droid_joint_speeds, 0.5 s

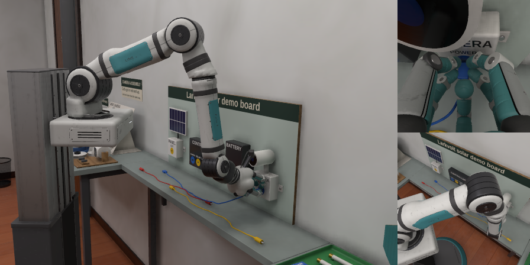R joints 14 58 113 -64 -56 162, 624 53 109, 61 61 -50, 0 -64 -77, 20, tips 0 -20 147, 19 -6 146, 10 10 148, 13 -17 93, -15 -5 149. Torso joints 871. Base. Camera 415 -1256 567, 0 98 -19, 100 0 1

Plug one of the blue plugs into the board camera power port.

[0.00, 0.00, 0.00, 0.00, 0.00, 0.00, 0.83, 0.000, 0.000, 0.000, 0.000, 0.000, 0.000, 0.033, 0.036, 0.016, 0.000, 0.000, 0.000, -0.046, -0.017, 0.018, 0.000, 0.000, 0.000, 0.000]
